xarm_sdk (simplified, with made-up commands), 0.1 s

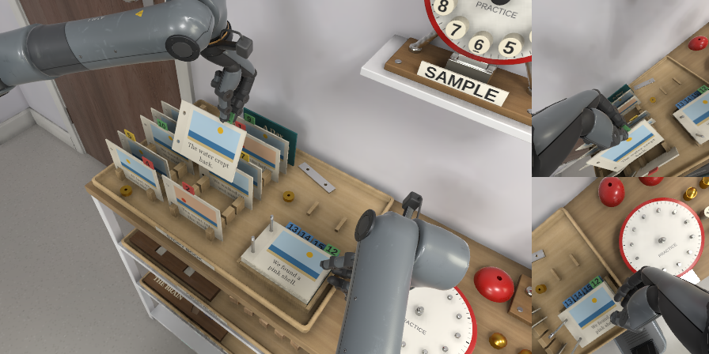R 595 -206 92, -23 82 -52, 29 -45 -84, 17, tips 16 30 124, 25 64 125, 6 64 125, -13 40 67. L 631 80 255, -35 -3 -94, -93 -11 35, 0, tips 16 -40 123, 24 -53 125, 6 -53 124, -14 -42 56. Base. Camera 252 -340 727, 50 43 -75, 67 -74 2
right.set_servo_cartesian([595.0, -206.2, 92.3, -121.8, -7.5, 20.4])
right.set_gripper_position(154)
right.move_thumb(16.3, 30.1, 124.1)
right.move_index(25.1, 64.3, 124.7)
right.move_middle(5.6, 63.7, 124.8)
right.move_ring(-13.1, 40.1, 66.6)
left.set_servo_cartesian([630.5, 79.7, 254.5, 159.7, 0.4, -83.2])
left.set_gripper_position(0)
left.move_thumb(16.3, -39.8, 123.4)
left.move_index(24.0, -52.5, 125.1)
left.move_middle(5.6, -52.5, 124.5)
left.move_ring(-13.5, -42.3, 56.4)
base.move(0.0, 0.0, 0.0)

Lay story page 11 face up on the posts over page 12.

right.set_servo_cartesian([599.7, -206.3, 125.7, -119.9, -15.7, 22.0])
right.set_gripper_position(157)
right.move_thumb(16.3, 29.7, 124.2)
right.move_index(24.9, 64.4, 124.7)
right.move_ring(-13.2, 40.1, 66.7)
left.set_servo_cartesian([636.9, 29.8, 252.7, 156.1, -0.1, -83.2])
left.move_thumb(21.4, -71.6, 108.0)
left.move_index(22.0, -34.3, 116.7)
left.move_middle(5.6, -37.3, 115.3)
left.move_ring(-13.4, -42.3, 56.4)
